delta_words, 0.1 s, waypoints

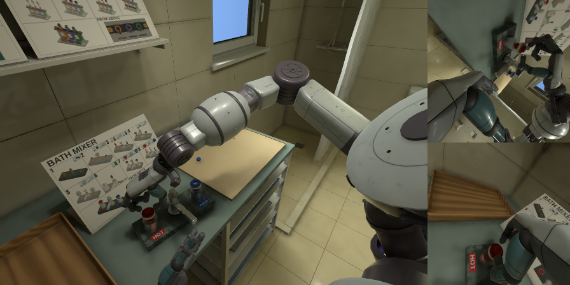R -226 585 476, 0 100 0, -99 0 -10, 19, tips 24 30 134, 25 85 135, 8 54 89. L -60 532 334, 51 -52 68, 4 -78 -63, 119, tips 21 14 152, 30 -130 154, 6 -130 154. Base. Camera 1504, -1 56 83, 100 1 0

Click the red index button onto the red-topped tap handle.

R right 14 up 4 away 1 tipaway 0 open 1t500501500i499501500m500501504 L right 0 tipaway 1 ccw 1t500500500 B500500500
